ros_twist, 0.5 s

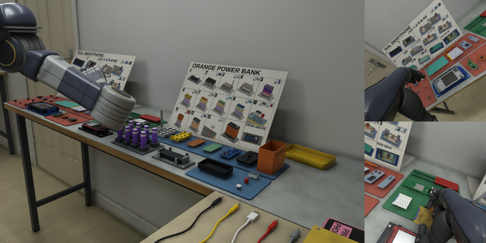R 432 -93 46, -1 39 -92, 100 0 -1, 23, tips 17 20 107, 17 72 108, 6 44 67, -10 41 60, -21 41 54. L 268 392 236, 0 0 -100, -100 0 0, 96, tips 15 12 123, 21 -106 124, 4 -106 125, -13 -107 122, -28 -104 102. Base. Camera -256 -1059 385, 74 61 -29, 64 -76 3

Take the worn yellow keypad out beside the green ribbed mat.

right_twist: {linear: {x: 0.206, y: 0.080, z: 0.001}, angular: {x: 0.00, y: -0.02, z: -0.01}}
right_gripper: {position: 0.008}
right_thumb: {thumb_x: 0.000, thumb_y: 0.002, thumb_z: 0.000}
right_index: {index_x: -0.001, index_y: -0.002, index_z: -0.002}
right_middle: {middle_x: 0.000, middle_y: 0.000, middle_z: 0.000}
right_ring: {ring_x: 0.000, ring_y: 0.000, ring_z: 0.000}
right_little: {little_x: 0.000, little_y: 0.000, little_z: 0.000}
left_twist: {linear: {x: 0.000, y: 0.000, z: 0.000}, angular: {x: 0.00, y: 0.00, z: 0.00}}
left_gripper: {position: 0.096}
left_thumb: {thumb_x: 0.000, thumb_y: 0.000, thumb_z: 0.000}
left_index: {index_x: 0.000, index_y: 0.000, index_z: 0.000}
left_middle: {middle_x: 0.000, middle_y: 0.000, middle_z: 0.000}
left_ring: {ring_x: 0.000, ring_y: 0.000, ring_z: 0.000}
left_little: {little_x: 0.000, little_y: 0.000, little_z: 0.000}
cmd_vel: {linear: {x: 0.000, y: 0.000}, angular: {z: 0.000}}
